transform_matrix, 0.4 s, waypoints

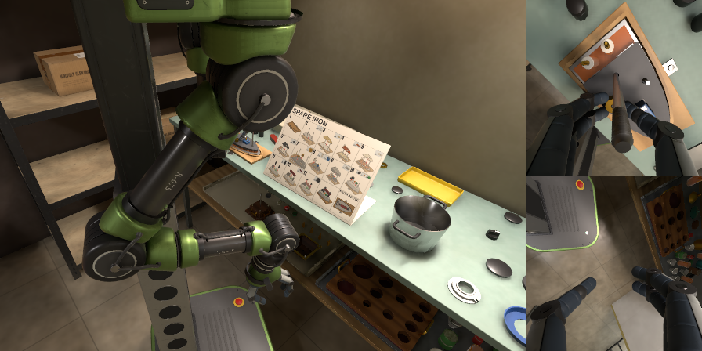R 161 -216 2, 31 1 -95, 95 4 31, 49, tips 0 -34 146, 12 32 147, -12 32 147. L 248 560 56, 0 1 -100, 96 -29 0, 16, tips 0 18 145, 12 -16 146, -12 -14 146. Base. Camera -56 -688 775, 27 76 -59, 95 -30 4
right matrix: -0.039 0.951 0.307 0.161 0.999 0.038 0.010 -0.216 -0.002 0.308 -0.952 0.002; gripper: 0.049; thumb: 0.000 -0.034 0.146; index: 0.012 0.032 0.147; middle: -0.012 0.032 0.147
left matrix: 0.295 0.956 0.002 0.248 0.956 -0.295 0.007 0.560 0.007 0.000 -1.000 0.056; gripper: 0.016; thumb: 0.000 0.018 0.145; index: 0.012 -0.016 0.146; middle: -0.012 -0.014 0.146
base: 0.000 0.000 0.000

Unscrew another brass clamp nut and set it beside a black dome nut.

right matrix: -0.039 0.951 0.308 0.161 0.999 0.038 0.009 -0.216 -0.003 0.308 -0.951 0.002; gripper: 0.050; index: 0.012 0.033 0.147; middle: -0.012 0.033 0.147
left matrix: -0.280 0.960 -0.001 0.249 0.960 0.280 -0.002 0.562 -0.001 -0.001 -1.000 0.055; gripper: 0.000; thumb: 0.000 0.013 0.143; index: 0.012 -0.013 0.145; middle: -0.012 -0.009 0.145
